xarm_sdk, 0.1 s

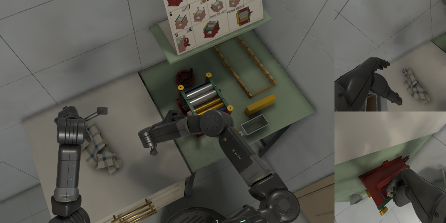R 488 -238 101, -43 -89 -16, 81 -30 -51, 0, tips -10 36 118, 19 47 123, 7 45 63, -10 43 56, -22 42 51. L 596 155 387, 0 0 -100, -100 0 0, 96, tips 15 12 123, 21 -106 124, 4 -106 125, -13 -107 122, -28 -104 102. Base. Camera 95 93 1329, 36 -21 -91, -56 -83 -3
right.set_servo_cartesian([487.9, -238.1, 100.6, -107.0, 57.7, 139.8])
right.set_gripper_position(0)
right.move_thumb(-10.1, 36.3, 118.4)
right.move_index(18.6, 47.5, 123.2)
right.move_middle(6.6, 44.9, 62.6)
right.move_ring(-10.2, 43.2, 55.9)
right.move_little(-22.0, 41.6, 50.8)
left.set_servo_cartesian([596.3, 154.6, 386.9, 179.9, 0.0, -90.0])
left.set_gripper_position(850)
left.move_thumb(15.1, 12.0, 123.1)
left.move_index(21.1, -105.7, 124.2)
left.move_middle(4.0, -106.2, 125.3)
left.move_ring(-12.5, -106.9, 121.5)
left.move_little(-28.1, -104.4, 102.2)
base.move(0.0, 0.0, 0.0)

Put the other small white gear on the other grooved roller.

right.set_servo_cartesian([487.1, -243.9, 100.6, -107.0, 57.7, 139.8])
right.move_thumb(15.7, 59.7, 113.3)
right.move_index(20.6, 30.0, 113.6)
right.move_middle(6.5, 45.0, 63.3)
right.move_ring(-10.8, 42.8, 55.3)
right.move_little(-21.6, 41.6, 50.7)
left.set_servo_cartesian([596.3, 154.4, 386.9, 179.9, 0.0, -90.0])
left.move_thumb(15.0, 11.9, 123.1)
base.move(0.0, -0.2, 0.0)
